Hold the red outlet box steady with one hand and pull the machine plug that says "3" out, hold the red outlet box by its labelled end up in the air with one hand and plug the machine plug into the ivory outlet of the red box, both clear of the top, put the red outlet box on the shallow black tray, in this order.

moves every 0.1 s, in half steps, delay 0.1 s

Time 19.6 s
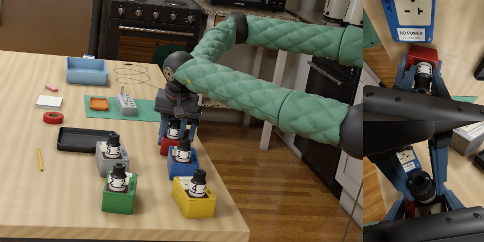C519 R513650633490570430401500515070e566587787 L512642636505594532401500515035e609589538

L503458499
R500516500 L503456499
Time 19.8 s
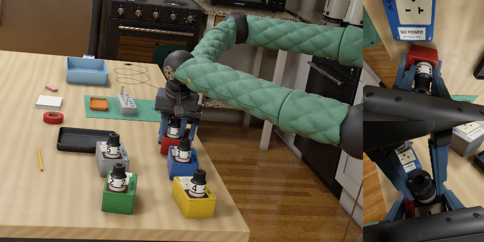C519 R514650633489570429401500515070e566588787 L512641636505594533401500515035e609589538

R500512500 L503458499
R501502498 L503478497
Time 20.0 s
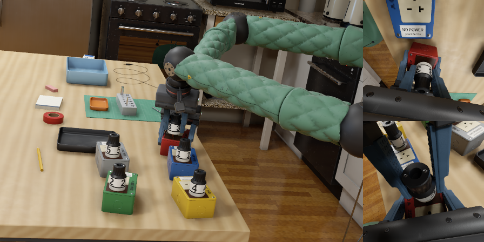C519 R513651633490570429401500515070e566588787 L513636636505594534401500515035e609586538

R501500498
L501496498
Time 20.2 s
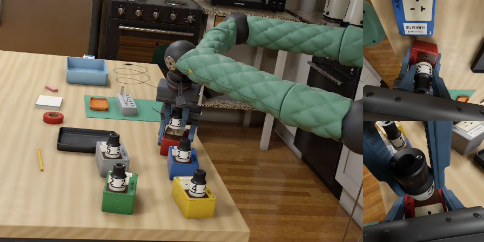C519 R513651633490570429401500515070e566588787 L513635636506594534401500515035e609586538

hold
hold
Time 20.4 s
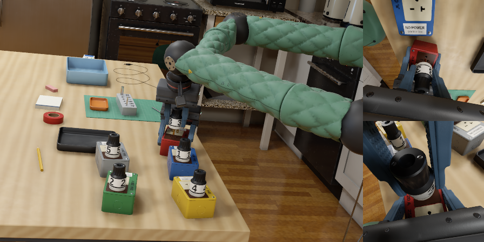C519 R513651633490570429401500515070e566588787 L513635636506594534401500515035e609586538

R503500499502502501512
hold
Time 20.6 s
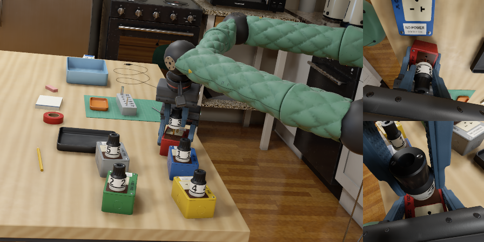C519 R513651633490570429401500515070e566588787 L513635636506594534401500515035e609586538

hold
hold
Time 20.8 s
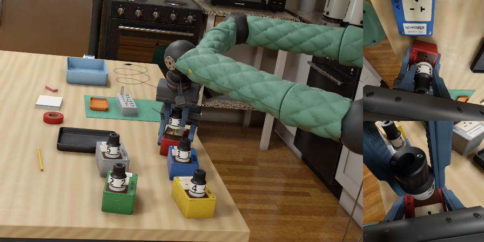C519 R513651633489570430401500515078e566588787 L513635636506594534401500515035e609586538

R504496501
R507496511496500501500 L504494499
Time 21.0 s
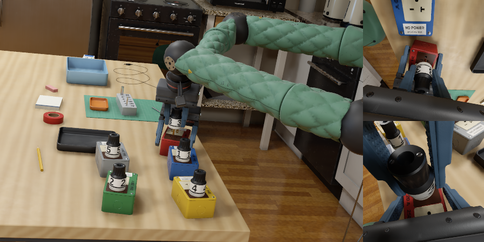C519 R513652633489570430401500515082e566588787 L512635636506594534401500515035e609586538

R506496524489500502500 L503492499
R508500541482500504500 L502492501
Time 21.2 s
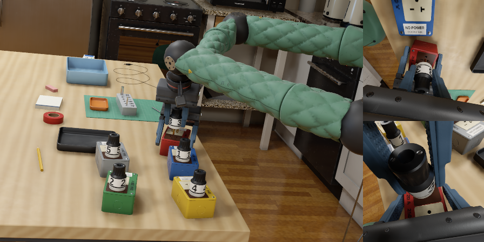C519 R514651635489569428401500516082e568589791 L513635636506594534401500515035e609586538

R512506549480500503500 L502492501
R510512542482500504500e530546541
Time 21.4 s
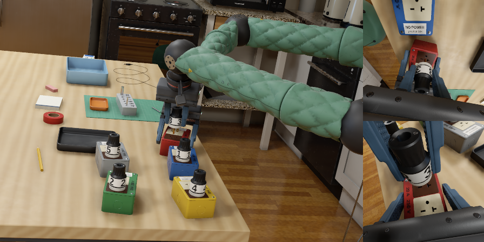C519 R514652638488565425401500516082e570591794 L512634636506594534401500515035e609586538

R507510526486500503500e521540525 L503494497
R504506512491500501500e508526507
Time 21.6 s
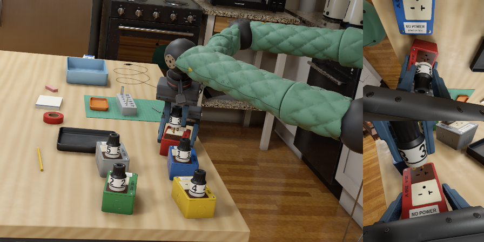C519 R515653644487558419401500516082e575597801 L513634636506594534401500515035e609586538

R504502501e499518496 L503496497
hold
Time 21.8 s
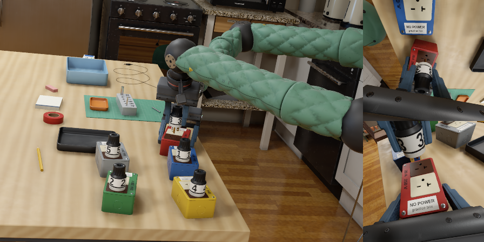C519 R515654645487556418401500515082e576597802 L513634636506594534401500515035e609586538

R503496499500500500460
R503496499500500500460 L502496501
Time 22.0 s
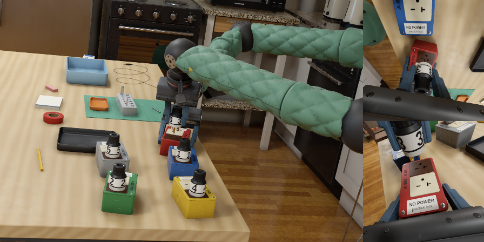C519 R515654645487556418401500515082e576597802 L513634636506594534401500515035e609586538

R503496499502500501460
R503496499502500501490
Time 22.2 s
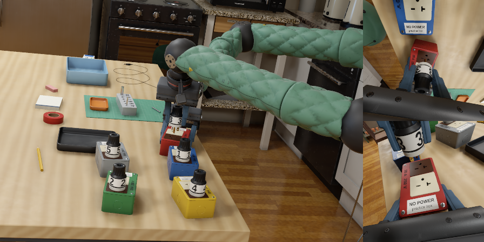C519 R515654645487556418401500516070e576597802 L513634636506594534401500515035e609586538

R503494499500500500490 L503494499
R503484499500500500490 L504486506
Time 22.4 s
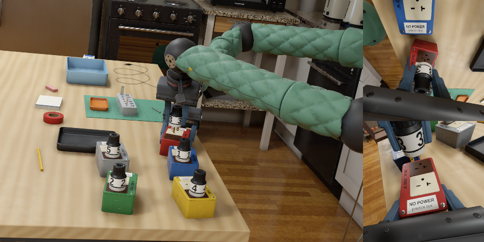C519 R515654645487556418401500515070e576597802 L512634636506594534401500515035e609586538

R503470499 L505474515e486488520
R504450499 L507458522
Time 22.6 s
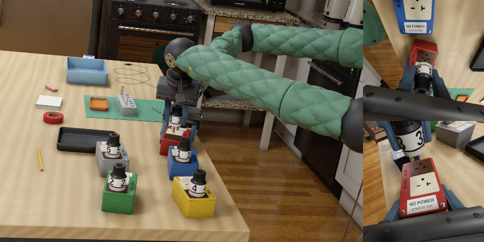C519 R515654645487556418401500515070e576597802 L512633637506594534401500515035e609585538

R504436499 L509448529497502501500
R503430499e494476493 L507444532
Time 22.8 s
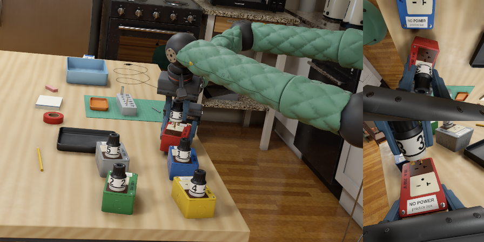C519 R515650645487556418401500516070e576596803 L513629639506594534401500515035e608582539

R505436498 L508448531
R503448497 L506456524
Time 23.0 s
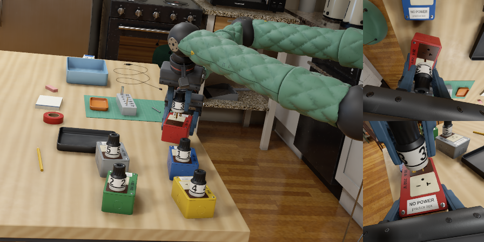C519 R515642645487556418401500516070e576592803 L513624643505594532401500516035e607579542

R503464497 L506468517
R501476498 L504482508
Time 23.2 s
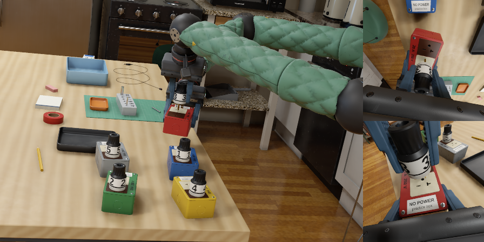C519 R515636645487556418401500515070e576589804 L514618646505594532401500516035e606576544

R503488499 L504492501500502500500
hold
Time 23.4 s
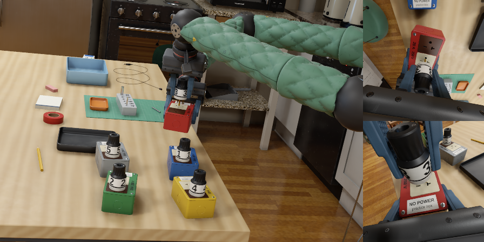C519 R515634645487556418401500515070e576589804 L514617646505594532401500516035e605576544

hold
L501498498502498501500
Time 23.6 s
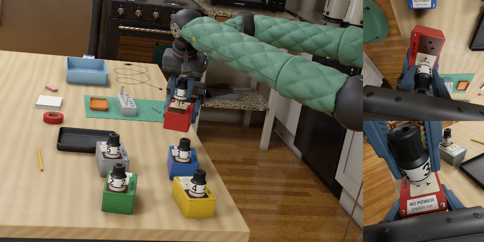C519 R515634645487556418401500515070e576589804 L514617647506594532401500517035e605576544

L501500498504498499500
L501502498
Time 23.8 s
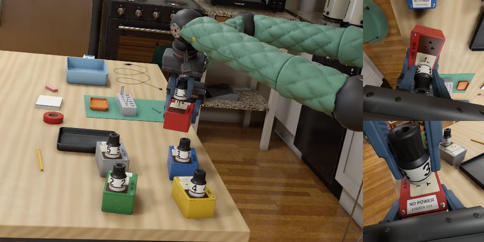C519 R515634645487556418401500515070e576589804 L514617647505594533401500516035e605577544

L501504498
R503494499 L503504499
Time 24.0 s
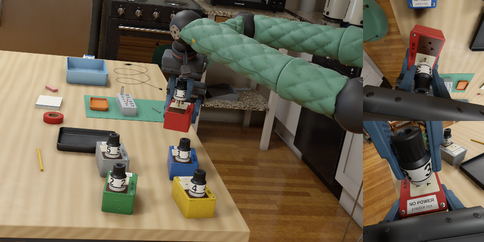C519 R515634645487556418401500515070e576589804 L514618647506594534401500516035e605577544

R503490499 L503504499
R503486497497500501500 L503506499
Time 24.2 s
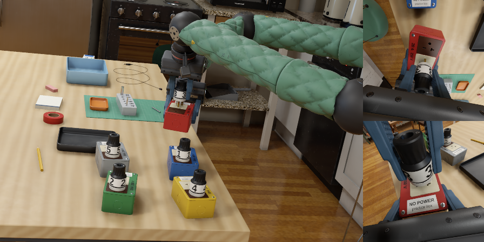C519 R515634645487556418401500515070e576589804 L514618646506594534401500516035e605578544

R503482497 L503510499
R504482495495500502500 L504516499
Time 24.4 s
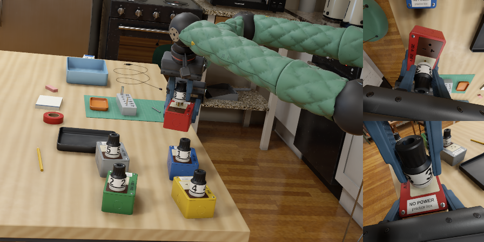C519 R515634645487556418401500516070e576588804 L514619646506594534401500516035e605578544

R503478492493500502500 L503520499
R502480494493500502500
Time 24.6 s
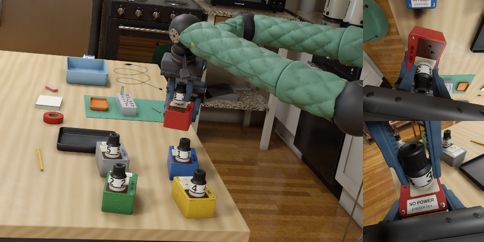C519 R515633645487555418401500516070e576589804 L514620646506594534401500516035e606579544

hold
R503480497 L505512504
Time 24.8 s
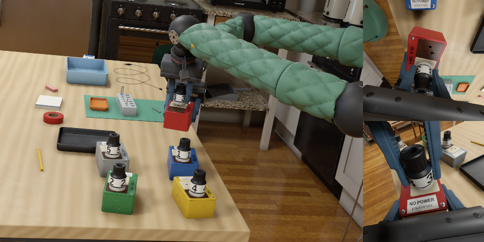C519 R515633644487554417401501516070e576589804 L514621646506594534401500516035e606579544

hold
L503512503500500500500
